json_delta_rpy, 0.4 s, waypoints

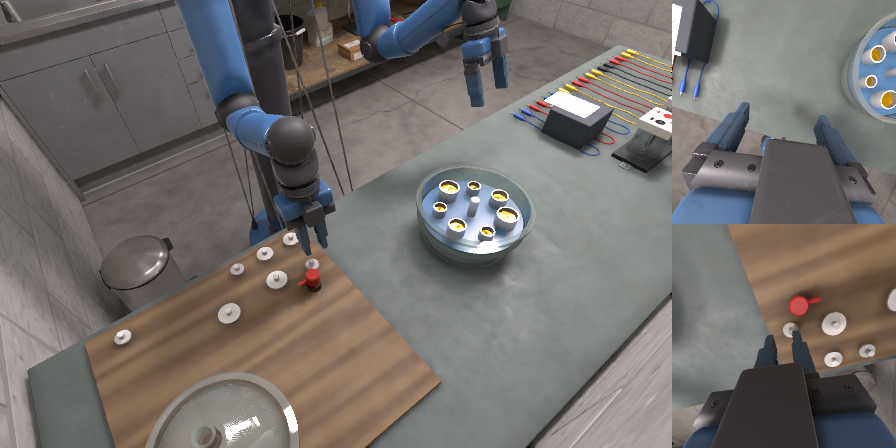R 468 -319 79, 16 -5 -99, -29 -96 0, 24. L 508 209 184, 39 0 -92, 0 -100 0, 94. Base. Camera 850 -601 663, -49 44 -75, 71 70 -5

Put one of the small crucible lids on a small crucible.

{"right": {"position": {"x": -3.2, "y": -9.9, "z": -3.9}, "rotation": {"roll": -0.5, "pitch": 0.1, "yaw": 0.4}}, "left": {"position": {"x": 0.2, "y": 0.3, "z": -0.2}}, "base": {"forward": 0.1, "left": 0.1, "turn_left": 0.0}}
